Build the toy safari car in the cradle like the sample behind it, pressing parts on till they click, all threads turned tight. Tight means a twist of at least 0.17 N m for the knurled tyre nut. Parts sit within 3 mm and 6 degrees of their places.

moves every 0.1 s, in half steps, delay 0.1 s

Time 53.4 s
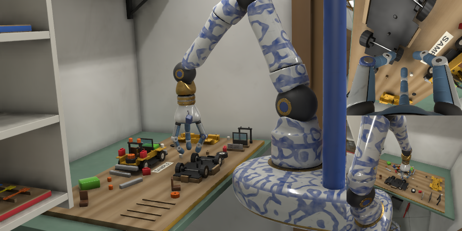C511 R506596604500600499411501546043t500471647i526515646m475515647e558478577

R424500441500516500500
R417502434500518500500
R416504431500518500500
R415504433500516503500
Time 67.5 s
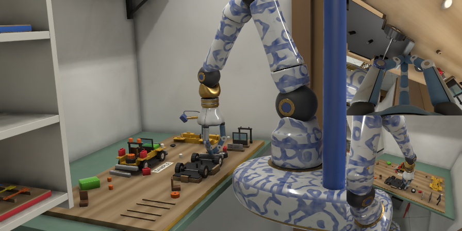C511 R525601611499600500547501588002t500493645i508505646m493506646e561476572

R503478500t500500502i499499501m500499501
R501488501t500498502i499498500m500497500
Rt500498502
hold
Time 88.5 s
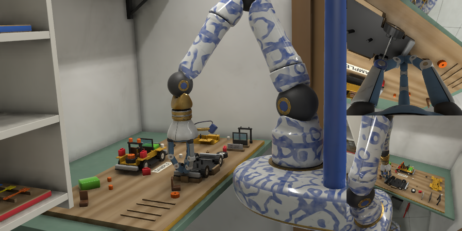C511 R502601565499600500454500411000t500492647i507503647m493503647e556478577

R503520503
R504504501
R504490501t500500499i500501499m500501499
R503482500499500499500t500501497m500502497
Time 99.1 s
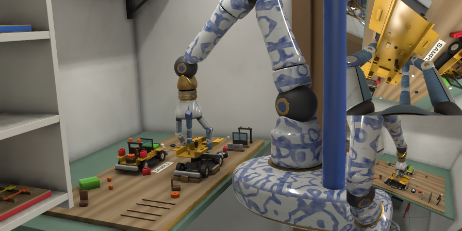C511 R508592595500600500413500549042t500432645i505508646m494508646e564475572

R498524485
R500518497
hold
hold
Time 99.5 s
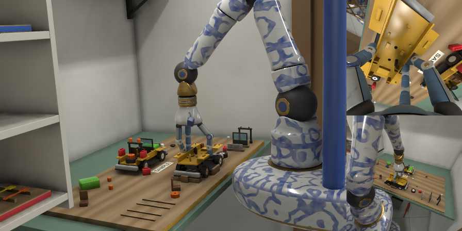C511 R507596592500600500410500544042t500432645i505508646m494508646e562475573

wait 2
R499504499501498501500
R500512497502498504500
R501516496502498504500
R501518496
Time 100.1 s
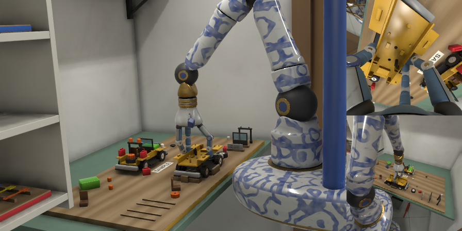C511 R507597592498600500410498543042t500432645i505508646m494508646e562475573

R500516497500500503500
R500512500t500538498i474475473
R501506501
hold
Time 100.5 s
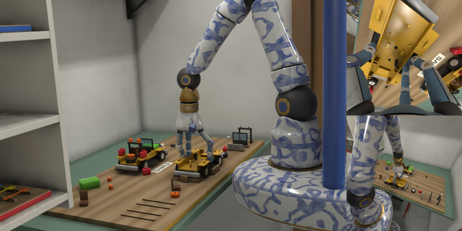C511 R507600591496600501410496543042t500432645i505508646m495508646e561476574

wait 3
Rt500552491i464471456m536472456
Rt500556489i462470450m538471450
R501508501t500557488i462470449
R501514501t500556489
R501520501i462470450
R501526501i461473450m539473451
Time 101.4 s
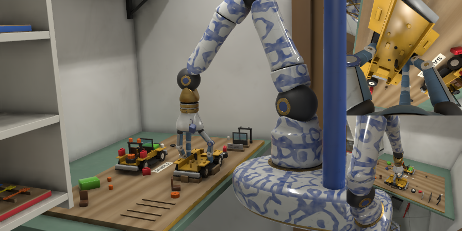C511 R507600591496600501410497543041t500432645i505507646m495507645e560476575

R503530500
R503532500
Rt500556491i461473451
hold
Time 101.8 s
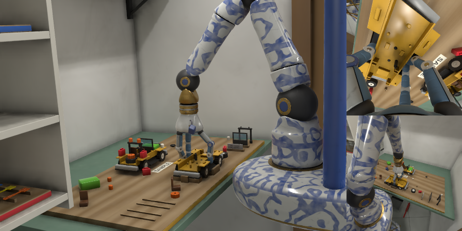C511 R507601591497600500410497543041t500432644i505507645m496507645e559477576

hold
R503520500t500550494i464475459m535475460
R503510500t500543497i469477468m531478469
R503500500t500536500i474480476m526481477
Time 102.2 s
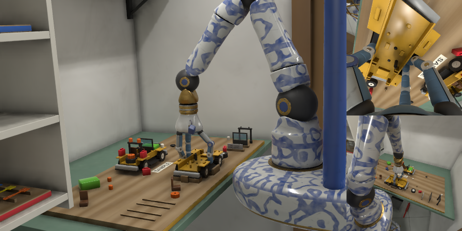C511 R507601591498600500410498543041t500432644i504507645m496507645e559477576

R503494500t500528502i480484484m519484485
R503494500t500523503i484486489m515486489
Rt500521502i486487490m513488490
Rt500519502i488488491m512488491
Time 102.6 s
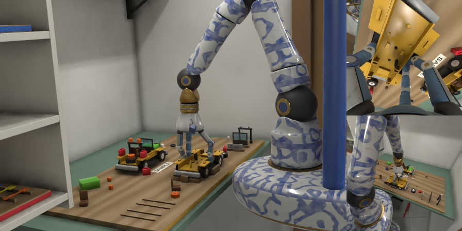C511 R507600591496600501410497543043t500432645i505508647m495508646e560476575

Rt500518502i489488491m511489492
Rt500517502i490489492m510489493
R500498500m509490493
Rt500516502i491489493
Ri491490493m508490493
Rm508490494
R500502500
R500504500t500515502i492490494
R500504500
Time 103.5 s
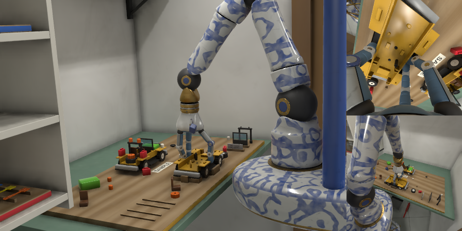C511 R507600591496600501410496543043t500432645i505509647m494509647e560476574

hold
hold
Rt500502502i502501500m496498500
Rt500503502
Ri502501500m496498500
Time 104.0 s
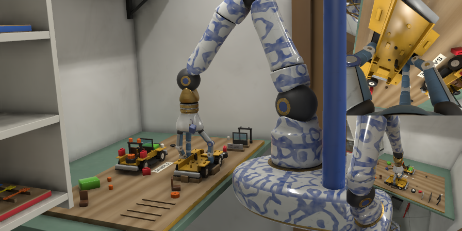C511 R507601591497600500410497543046t500430646i506509647m493509647e560476575

Rt500503502i503501500m496498500
Ri503500500m496498500
Ri503499500m496498500
Rt500501501i503500500m496498500
Rt500499501i503500500m496498500
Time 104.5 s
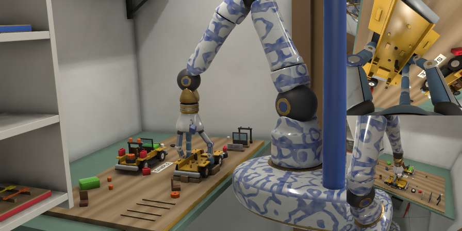C511 R507601591496600501410497543050t500429647i510511647m489510646e560476575

Rt500497500i503501500m496498500
hold
Rt500492498i503503501m495498501
Rt500493498i504504502
Ri504505502m494498501
Rt500497499
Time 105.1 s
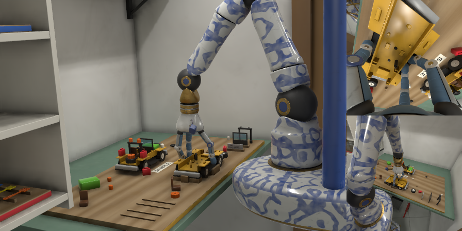C511 R507601591496600501410496543057t500421646i510512646m488509646e560476575

Ri505503502m495498500
Ri506502502m495498500
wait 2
R493500505t500492498i503499501m495499502
R488496508i505498501m493498503
R490478505i506499501m491499504
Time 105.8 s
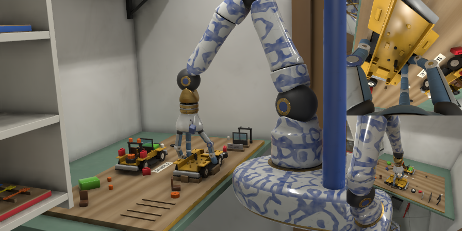C511 R507601591496600501410496543061t500415644i510511646m487508646e560476575

R496462504i507501501m490501504
R509454511500498500500t500503501i502500500m498502501
R518458525500494500500t500506502i499499499m504501498
R533476547500490497500t500506502i498498499m506501497
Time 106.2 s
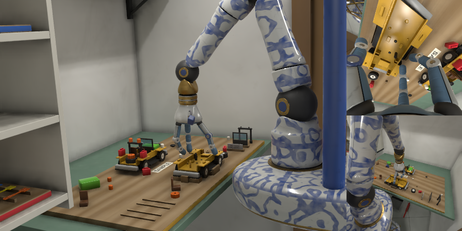C511 R507593594496600501409496542071t500413644i516511647m479508649e563475572

R548494566500486497500t500505502
R559502578500484497500
R563504585500484497500i500499500m501500500
R563506585500484497500
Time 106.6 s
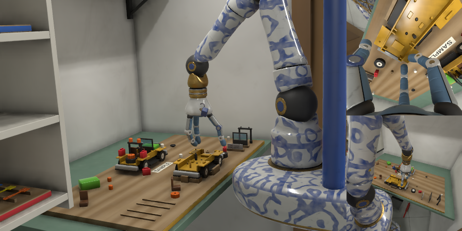C511 R517591608498600500405498532062t500418646i515510647m484509647e568474573

R560510582500484497500e520510540
R551530566501486499500
R536548547501490499500
R517548523501494499500
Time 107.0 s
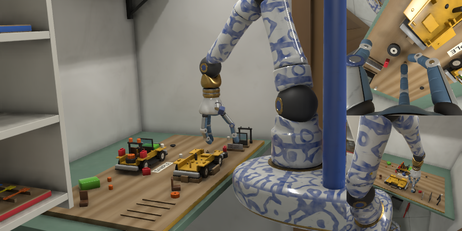C511 R529596623499600500402499522062t500419646i515509647m485509647e571476581

R506534508
R500516500
hold
R500500500
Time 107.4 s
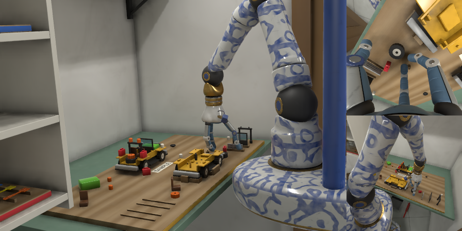C511 R530602625499600500402499520062t500419646i515509647m485509647e570479588

hold
Rt500507501i497498500m504498500
Rt500521501
Rt500521501
Rt500517499
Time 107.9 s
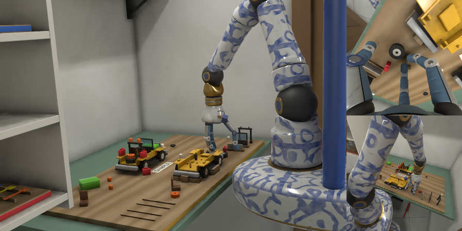C511 R530602625499600500402499520049t500432648i513508647m487507647e570479588

hold
hold
hold
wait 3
R497512500499500499500
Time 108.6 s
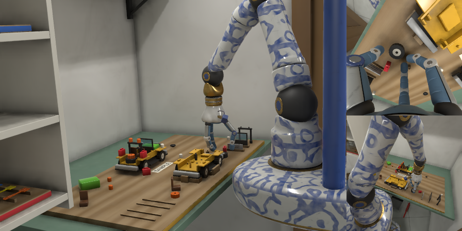C511 R530602625499600500402499520040t500444646i512507647m488507647e570479588

R496522499
R496528499
R499526499
R499516499
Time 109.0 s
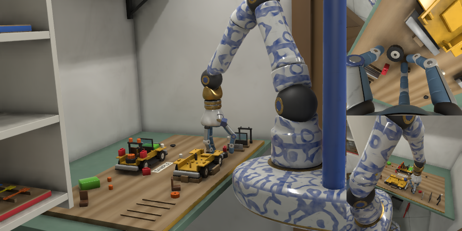C511 R529606625500600499402500520040t500444646i512507647m488507647e568481591

hold
hold
Rt500504500i498498500m503499500
Rt500506500i496497500m505498500
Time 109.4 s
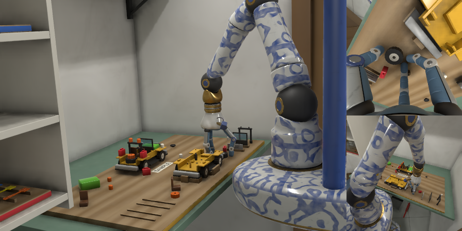C511 R529608625500600500402500520040t500444646i512507647m488506647e568482592

Rt500506500
R501502499t500505500i495498500m505497499
Rt500505500i495498500m506497499
Rt500505500i495498500
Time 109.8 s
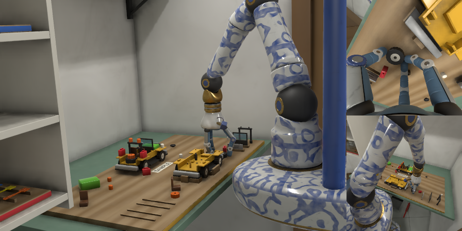C511 R529608625500600500402500520029t500451647i507504647m492505647e568482592

Rt500501500
Rt500503499i495497496m506497496
Rt500507499i490494493m511494493
R500500500t500511499i487492491m513492491
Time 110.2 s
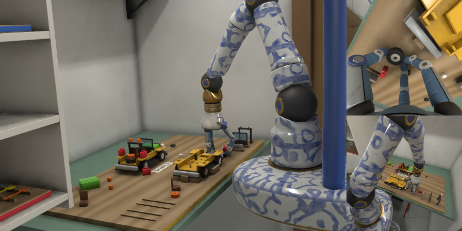C511 R529608625500600500402500520026t500452646i506504647m493504647e568482592

R500488500i488493492
R500472500500498500500t500511499i487493492m513493492
R497448489500494500500t500507499i491495495m509495495
R489430476499486501500
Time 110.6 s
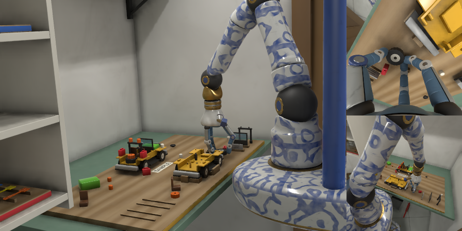C511 R529604625500600500402500519024t500453647i505503646m494503646e569481590

R481440458499474501500t500508499m510495494
R474462443500466500500t500509499i489494493m511494493
R470478435499462499500t500510498i488493492m513493492
R469482433499460499500t500509499i489494493m511494493
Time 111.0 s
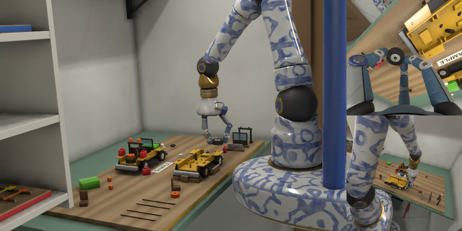C511 R525593615500600500400500500024t500453647i505503646m494503646e571475579

R472484436499462501500t500508499i491495494m510495494
R470484435499462501500t500507499i491495495m509495495
R470484435500462500500t500508499i491495494m510495494
R470484435500462500500i491495495m509495495
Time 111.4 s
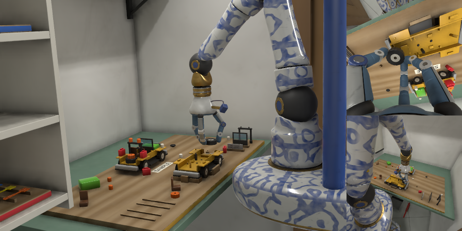C511 R519590601500600500404500472024t500453646i505503646m494503646e571473571

R472484436497462500500
R472484436497460500500t500507499
R470484435499460501500
R470482435500462500500
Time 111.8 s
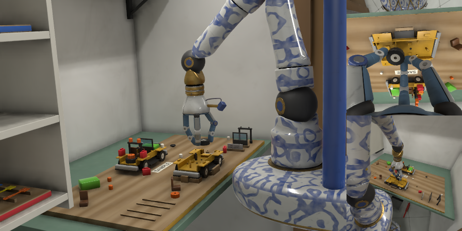C511 R513586588500600500416500446025t500453646i505503647m493503647e571472565

R470484435500462500500t500508499i490494494m510495494
R470490438499462501500i491495494
R474512446499468501500
R480534457497474500500e472510542
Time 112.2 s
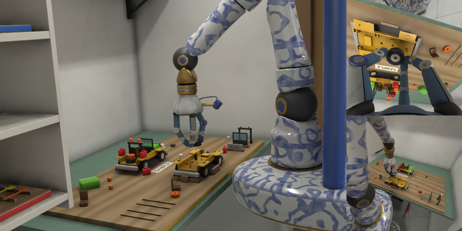C511 R507584574500600500434500425024t500453646i505503646m494503647e570471560

R488542478499486499500e471512547
R495534493e477510534
R500518497i491495495
hold
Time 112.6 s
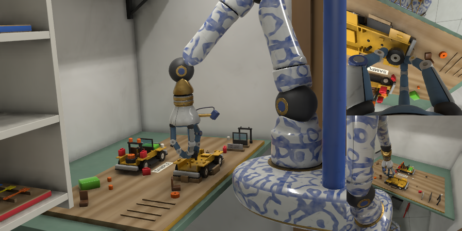C511 R505591569501600500441500419024t500453646i506503646m494503646e565473568

hold
Rt500507499
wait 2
R494508500500498500500
R490516499503498500500
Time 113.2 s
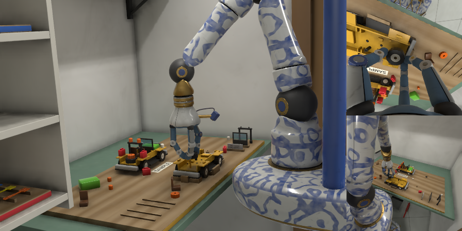C511 R505592569500600500440500420025t500453646i506503647m494503646e564474569

R493520499
R499518499
R500520500t500508499i490494494
R500520500i491495494
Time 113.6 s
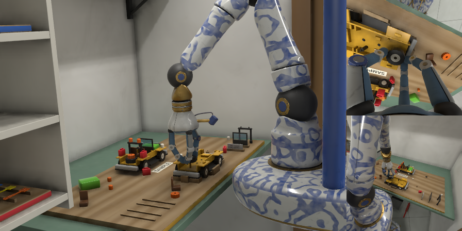C511 R503595569500600501441501419025t500453646i506503647m494503646e561475571

R500518500t500507499
R500516500
Ri491495495m509495495
R500504500
